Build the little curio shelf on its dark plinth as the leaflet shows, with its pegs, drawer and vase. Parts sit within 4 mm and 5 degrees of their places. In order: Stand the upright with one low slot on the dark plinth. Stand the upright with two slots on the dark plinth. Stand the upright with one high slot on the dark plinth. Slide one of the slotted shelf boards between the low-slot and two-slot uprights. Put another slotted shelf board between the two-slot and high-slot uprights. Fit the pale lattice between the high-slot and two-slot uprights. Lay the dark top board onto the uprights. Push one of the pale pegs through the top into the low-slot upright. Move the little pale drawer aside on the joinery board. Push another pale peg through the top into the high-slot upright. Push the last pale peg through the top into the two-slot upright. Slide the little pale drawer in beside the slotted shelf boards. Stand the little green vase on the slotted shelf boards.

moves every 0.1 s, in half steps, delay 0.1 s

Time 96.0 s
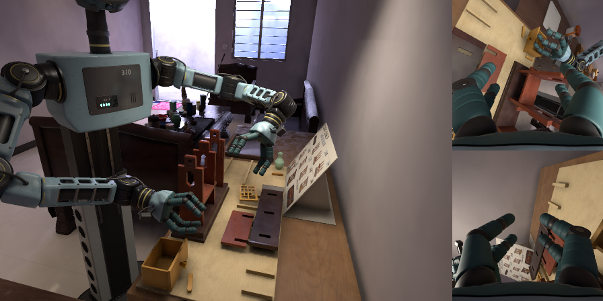C523 R486612407594521474476597491035t519474631i519525631m481526631r481475631e376571381 L523588443450573452422439488092t519554631i519446632m481446631r481554631e510547535

L529622524524528442500
L530612517523532441500
L531602510520536441500
L529592503517538442500
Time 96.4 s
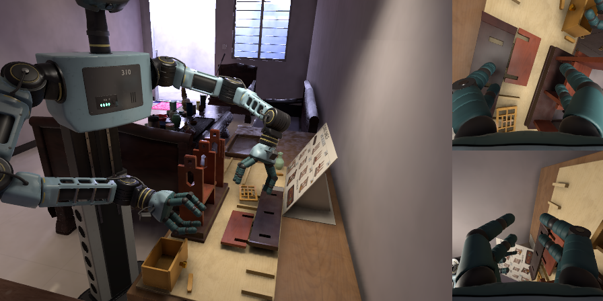C523 R486612407594521474476597491035t519474631i519525631m481526631r481475631e376571381 L529610448472591471405469496092t519554631i519446632m481446631r481554631e509549532

L528584500514538442500
L523570498512534451500
L517552498509526461500
L508528499506516477500
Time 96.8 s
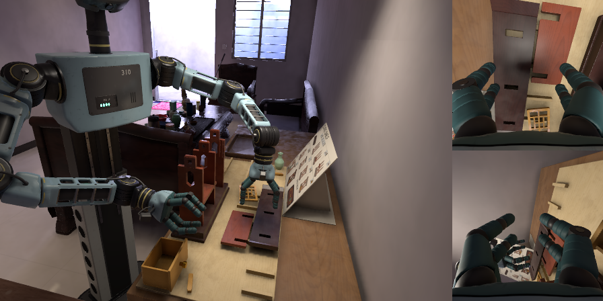C523 R486612407594521474476597491035t519474631i519525631m481526631r481475631e376571381 L535626448498599483401501516092t519554631i519446632m481446631r481554631e509551527

L503512500
hold
hold
hold
